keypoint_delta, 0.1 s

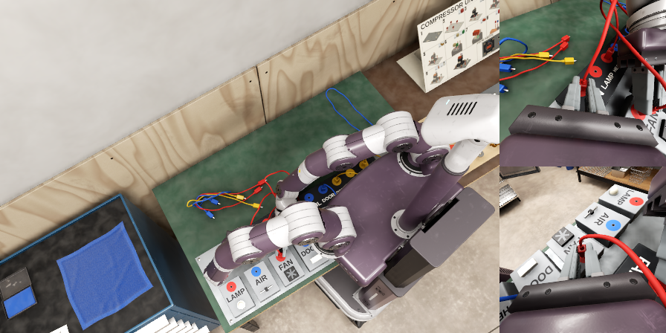R -65 1487 313, -15 56 -81, -98 -1 17, 15. L -171 1479 385, 41 56 72, 87 0 -49, 15. Base. Camera 1554, -11 91 39, 99 12 0

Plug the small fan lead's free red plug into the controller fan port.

R500502499487502504515503499 L502504502494502501506502494 B500500500
